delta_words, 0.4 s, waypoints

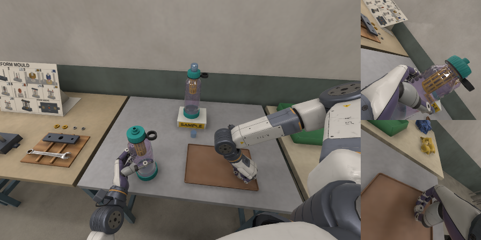R 255 613 305, 0 100 0, 94 0 -35, 15, tips 15 31 124, 24 61 125, 6 61 125, -10 40 64, -21 39 57. L -148 497 331, 71 -3 70, 70 2 -71, 78, tips 16 3 126, 21 -90 127, 4 -89 125, -12 -89 122, -27 -89 109. Base. Head -25 44. Camera 633, 0 69 72, 100 0 0

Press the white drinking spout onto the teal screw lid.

R left 1 up 6 away 1 tipaway 0 close 15t502521492i498488496m499489495r500500495l500500497 L down 2 tipaway 0 close 15t497475502i499510500m500510498r501507500l500503501 B500500500
